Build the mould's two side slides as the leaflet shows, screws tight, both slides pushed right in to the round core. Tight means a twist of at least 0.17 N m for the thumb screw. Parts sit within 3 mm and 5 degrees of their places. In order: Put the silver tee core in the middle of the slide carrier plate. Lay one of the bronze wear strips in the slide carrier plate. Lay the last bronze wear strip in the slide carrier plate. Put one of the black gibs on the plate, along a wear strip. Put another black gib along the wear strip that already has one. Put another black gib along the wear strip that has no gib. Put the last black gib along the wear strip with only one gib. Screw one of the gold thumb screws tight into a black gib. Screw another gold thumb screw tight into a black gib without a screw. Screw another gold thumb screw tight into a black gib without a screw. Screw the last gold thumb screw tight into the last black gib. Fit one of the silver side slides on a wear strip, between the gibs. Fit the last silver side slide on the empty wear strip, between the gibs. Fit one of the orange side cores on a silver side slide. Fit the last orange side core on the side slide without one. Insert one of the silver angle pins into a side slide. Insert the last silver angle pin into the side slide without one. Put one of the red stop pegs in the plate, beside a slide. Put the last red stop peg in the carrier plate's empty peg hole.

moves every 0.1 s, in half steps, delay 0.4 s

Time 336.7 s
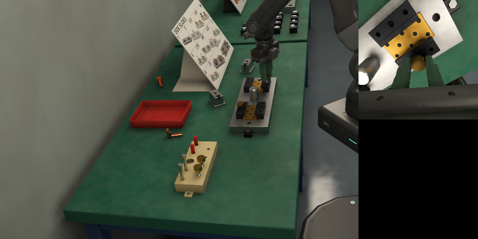C531 R557688630500600501571500571024e595554590

hold
R498502499500550500500
R498502499500600500500
R498502499500616500500
R498502499500618500500
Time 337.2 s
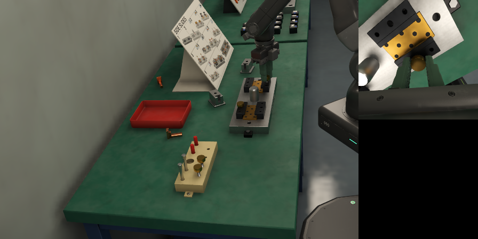C531 R557688630500600500571500571024e594554590

R498502499500620500500
R498502499500620500500
R500502500500618500500
R501502498500618500500
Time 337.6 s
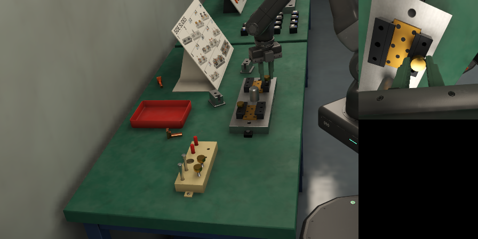C531 R557688630500600500600500510024e594555591

R501502498500620500500
R501502498500620500500
R501500498500620500500
R501500498500618500500
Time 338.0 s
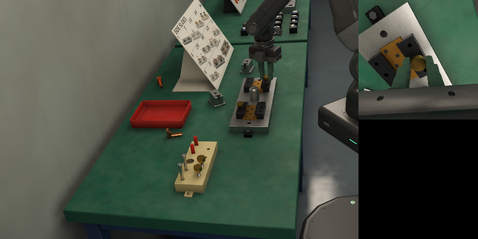C531 R557688630500600500570500429024e594555591

R501500498500618500500
R500500497500618500500
R500500497500618500500
R500500497500618500500
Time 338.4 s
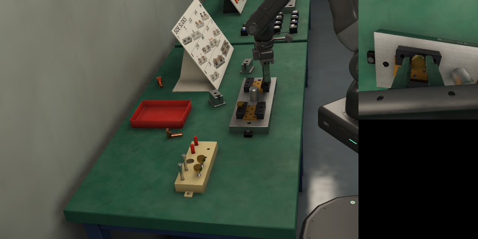C531 R557689630500600500488500401024e594555591

R500500497500618500500
R500500497500618500500
R500500497500618500500
R500500497500618500500
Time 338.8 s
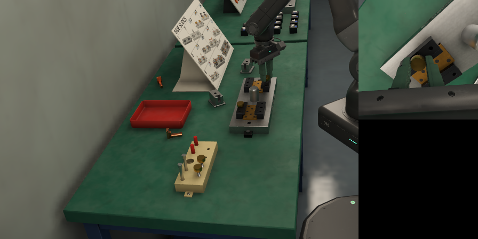C531 R557689630500600500415500447024e594555591

R500500497500618500500
R500500497500618500500
R500500497500618500500
R500500497500618500500
